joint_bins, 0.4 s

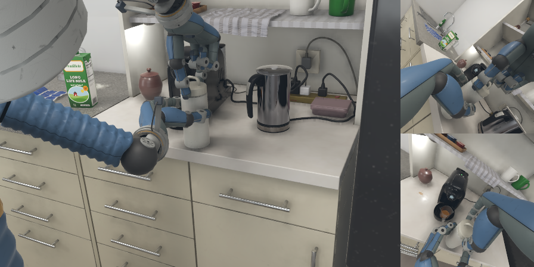R joints 122 5 13 78 103 27 -91, 880 -281 1090, 0 1 -100, 91 -42 0, 41, tips 15 28 197, 30 119 200, 11 72 101, -19 69 90. L joints 68 -22 53 40 -2 65 30, 871 -278 1018, 76 -64 -14, -64 -77 0, 66, tips 26 -28 198, 37 -119 200, 8 -120 200, -22 -119 194. Torso joints 437. Camera -227 -475 1445, 90 15 -41, 13 -99 -6

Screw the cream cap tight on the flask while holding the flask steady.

127 126 127 126 132 131 129 43 132 128 128 128 128 128 128 128 128 128 128 128 128 128 128 127 128 127 128 86 128 128 128 128 128 128 128 128 128 128 128 128 128
